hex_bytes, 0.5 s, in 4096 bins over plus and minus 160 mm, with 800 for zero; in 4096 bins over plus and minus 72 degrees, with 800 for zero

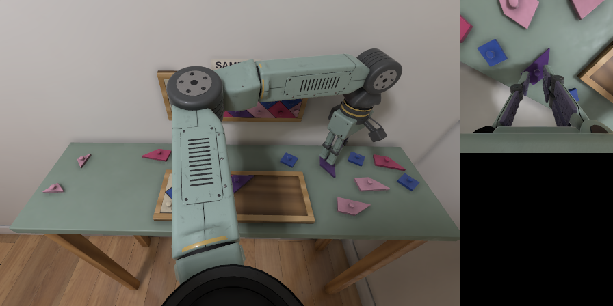R 293 462 422, 0 100 0, -83 0 -55, 24. Base. Camera 510, 0 74 67, 100 0 0

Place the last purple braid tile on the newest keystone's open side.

7EC812913800800800CBC800800800
